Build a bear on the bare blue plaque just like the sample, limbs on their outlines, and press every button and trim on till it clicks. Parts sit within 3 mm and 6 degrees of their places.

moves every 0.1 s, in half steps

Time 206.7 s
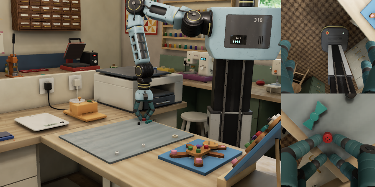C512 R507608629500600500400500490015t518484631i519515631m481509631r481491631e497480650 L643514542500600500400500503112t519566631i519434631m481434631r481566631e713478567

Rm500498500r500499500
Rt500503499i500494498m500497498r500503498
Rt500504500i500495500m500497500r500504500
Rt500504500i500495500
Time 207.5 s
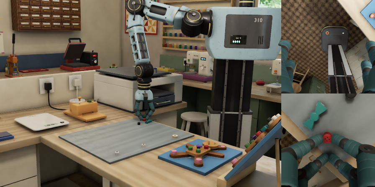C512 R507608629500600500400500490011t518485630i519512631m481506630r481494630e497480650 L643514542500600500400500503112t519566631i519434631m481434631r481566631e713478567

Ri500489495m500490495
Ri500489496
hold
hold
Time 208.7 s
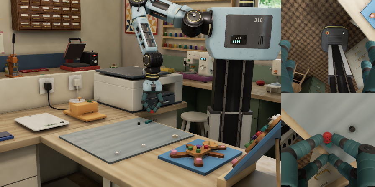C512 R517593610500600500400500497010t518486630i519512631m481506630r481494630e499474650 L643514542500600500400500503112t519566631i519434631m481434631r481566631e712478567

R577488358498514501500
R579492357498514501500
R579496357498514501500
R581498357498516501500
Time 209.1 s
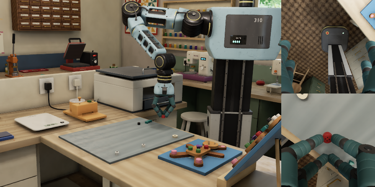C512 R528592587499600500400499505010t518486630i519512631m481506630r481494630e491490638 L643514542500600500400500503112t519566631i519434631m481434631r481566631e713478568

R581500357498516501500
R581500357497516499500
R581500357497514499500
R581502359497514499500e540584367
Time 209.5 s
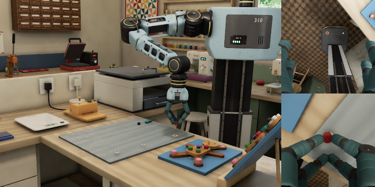C512 R540593563500600500401500513010t518486630i519512631m481506630r481494630e491507618 L643514542500600500400500503112t519566631i519434631m481434631r481566631e713478568

R580504361498514501500
R576506367498514501500
R567510383498512501500
R556512401498510501500
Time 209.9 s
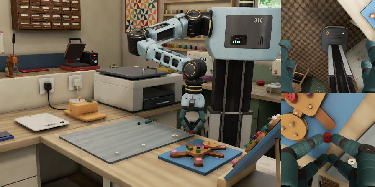C512 R551594542500600501402500520010t518486630i519512631m481506630r481494630e500518598 L643514542500600500400500503112t519566631i519434631m481434631r481566631e713478568

R542516428
R529516451
R516512473
R507508489
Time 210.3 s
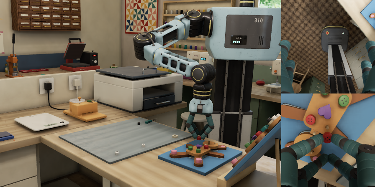C512 R556596534499600501403499522010t518486630i519512631m481506630r481494630e506522589 L643514542500600500400500503112t519566631i519434631m481434631r481566631e713478568

hold
hold
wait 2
R500500500
R499504498
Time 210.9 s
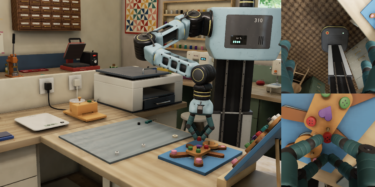C512 R556597534499600500403499522010t518486630i519512631m481506630r481494630e507522589 L643514542500600500400500503112t519566631i519434631m481434631r481566631e713478568

R499506496
R496510495
R496510495
R497510497
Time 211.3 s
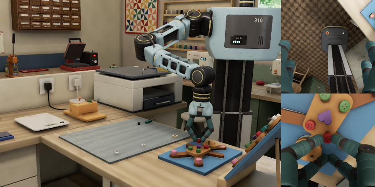C512 R555598532500600500403500522010t518486630i519512631m481506630r481494630e507523589 L643514542500600500400500503112t519566631i519434631m481434631r481566631e713478568

R500510500
R501508502
R501508502
R501508502
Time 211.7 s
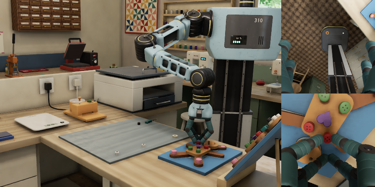C512 R555600532499600500403499522010t518486630i519512631m481506630r481494630e508523588 L643514542500600500400500503112t519566631i519434631m481434631r481566631e713478568

R501508502
R501508502
R501506502
hold
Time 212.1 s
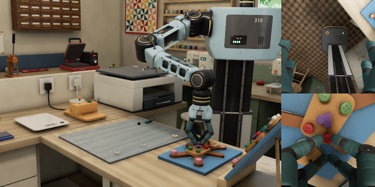C512 R555601532500600500403500522010t518486630i519512631m481506630r481494630e508524588 L643514542500600500400500503112t519566631i519434631m481434631r481566631e713478568

R501502504
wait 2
R501500502
hold
Rt500503499i500494498m500495498r500505498
Rt500499500i500499500m500499500r500499500
Rt500498500i500502500m500502500r500498500
Rt500496500i500504500m500504500r500496500
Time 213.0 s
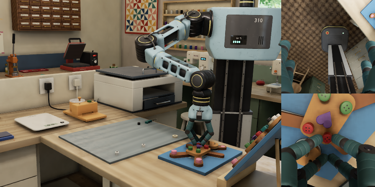C512 R555601532499600500403499522013t518484631i519513631m481507631r481492631e508524588 L643514542500600500400500503112t519566631i519434631m481434631r481566631e713478568

Rt500496500i500505500m500505500r500496500
hold
Rt500501500m500508500r500492500
Rt500501500m500507500
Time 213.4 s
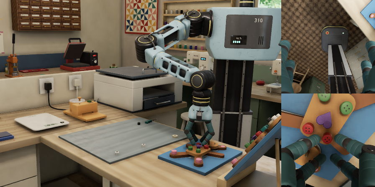C512 R555602532499600500403499522021t518481631i519517631m481512630r481488631e508524588 L643514542500600500400500503112t519566631i519434631m481434631r481566631e713478568

Ri500501500m500506501
Rr500497501
hold
Rm500501500
Rm500501500r500499500
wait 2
R499478504499502498500t500488501i500512500m500512500r500488500
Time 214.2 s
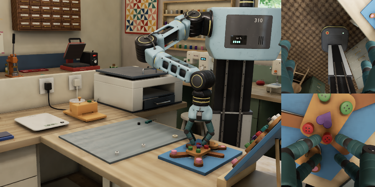C512 R555602532499600500403499522020t518482631i519518631m481518631r481481631e508524588 L643514542500600500400500503112t519566631i519434631m481434631r481566631e713478568

R494460513499508498500t500487501i500513500m500513500r500487500
R481452543503528497500
R464456577506550498500t500495500
R448468605509572497500
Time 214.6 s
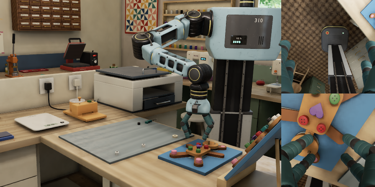C512 R553596537501600501406501534045t518469631i519530631m481530631r481469631e503521593 L643514542500600500400500503112t519566631i519434631m481434631r481566631e713478568

R439480626511584494500
R433488634512590492500m500501500
R433494639511592490500
R433496639511594490500
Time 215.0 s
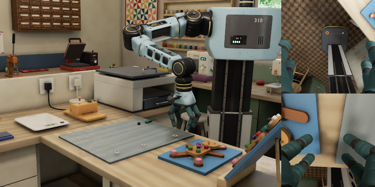C512 R543593557506600504431502572047t518469631i519531631m481531631r481469631e494512610 L643514542500600500400500503112t519566631i519434631m481434631r481566631e713478568

R434498638511596488500
R434500638509596488500
R434500638506594487500
R434500636504594488500e517386613
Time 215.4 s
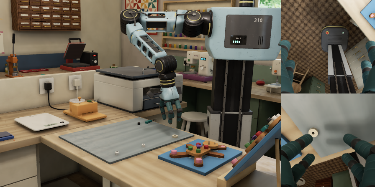C512 R533593579515599502476501597047t518469631i519531631m481531631r481468631e490496630 L643514542500600500400500503112t519566631i519434631m481434631r481566631e713478568

R436500635504594486500e529390606
R438504635502592487500e538402595
R440508630500588487500
R445516619499578490500
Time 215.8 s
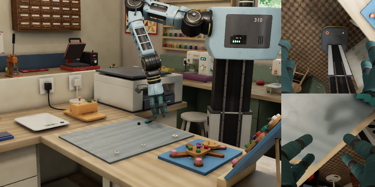C512 R523594600522597494527500596047t518469631i519531631m481531631r481468631e496479646 L643514542500600500400500503112t519566631i519434631m481434631r481566631e713478567

R451524602497564492500
R464528577499546496500
R475528554499528498500
R485520531
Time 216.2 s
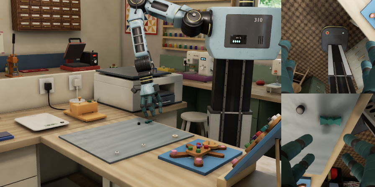C512 R517598613522596486554500584047t518469631i519531631m481531631r481468631e499475650 L643514542500600500400500503112t519566631i519434631m481434631r481566631e713478567

hold
hold
hold
hold
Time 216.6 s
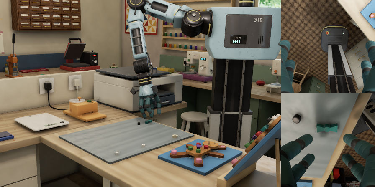C512 R516600615522596485556500583047t518469631i519531631m481531631r481468631e498475650 L643514542500600500400500503112t519566631i519434631m481434631r481566631e713478567

R503508501
R502518499
R502528499
R500532500501500502500
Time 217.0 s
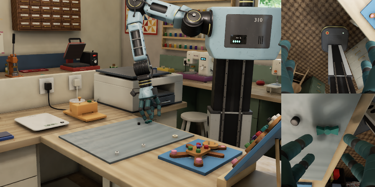C512 R516603615522596485556500583047t518469631i519531631m481531631r481468631e497477649 L643514542500600500400500503112t519566631i519434631m481434631r481566631e713478567

R503530501
R501524502
hold
hold
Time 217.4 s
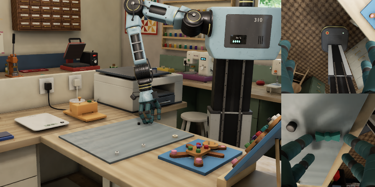C512 R516607614522597486556500583047t518469631i519531631m481531631r481468631e495481646 L643514542500600500400500503112t519566631i519434631m481434631r481566631e713478567

hold
hold
hold
hold
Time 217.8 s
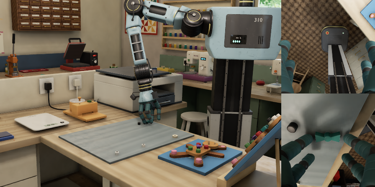C512 R516607615521597486556500583047t518469631i519531631m481531631r481468631e495481646 L643514542500600500400500503112t519566631i519434631m481434631r481566631e713478567

Rt500505500i500495500m500495500r500505500
R503500501t500512500i500488500m500488500r500512500
Rt500512500i500488500m500488500r500512500
Rt500504499i500497499m500497499r500503499
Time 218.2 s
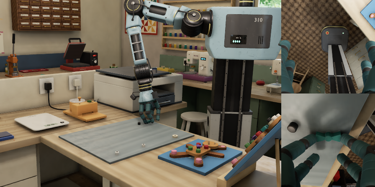C512 R516606614521597486556500583034t518475632i519526632m481522631r481478631e495481646 L643514542500600500400500503112t519566631i519434631m481434631r481566631e713478567

Rt500503498i500493497m500496498r500503498
Rt500506497i500488496m500493497r500507497
Rt500504499i500492498m500496499r500504499
Rt500502499i500496499m500501500r500499500
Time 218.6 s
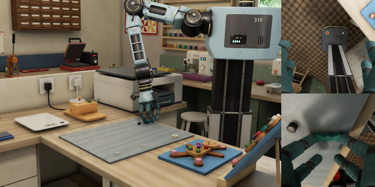C512 R516607614521597486556500583034t518475631i519525631m481518629r481482629e495481646 L643514542500600500400500503112t519566631i519434631m481434631r481566631e713478567

Rt500502500
hold
hold
hold
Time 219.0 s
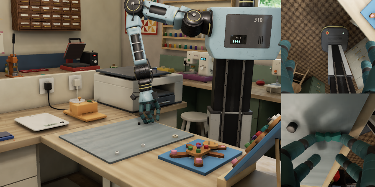C512 R516607614521597486556500583035t518475631i519525631m481521630r481479630e495481646 L643514542500600500400500503112t519566631i519434631m481434631r481566631e713478567

hold
R503480501
R505458496500498500500
R515432478500488500500
R534420452500476500500
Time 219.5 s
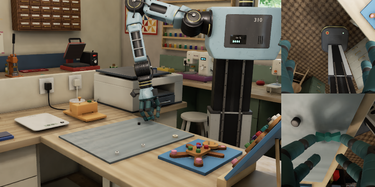C512 R516602613521597486555500584035t518475631i519525631m481521630r481479630e497477648 L643514542500600500400500503112t519566631i519434631m481434631r481566631e713478567

R556428419500458500500t500504499i500494499m500499500r500501500e506486504
R571444390500444500500t500505499i500493499m500498500r500502500e485524482
R582464371499434498500i500492498m500497499r500503499
R583478362499430498500i500493499m500499500r500501500
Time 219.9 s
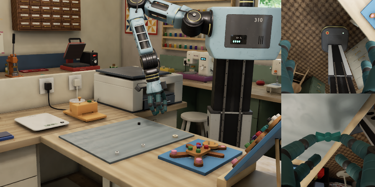C512 R525592598524597493531499595034t518475631i519525631m481519630r481480630e496478646 L643514542500600500400500503112t519566631i519434631m481434631r481566631e713478567

R586488361497428499500t500503499i500495499m500501500
R588494358498428501500m500502501r500498501
R590498360498428501500
R590498360498428501500m500501500
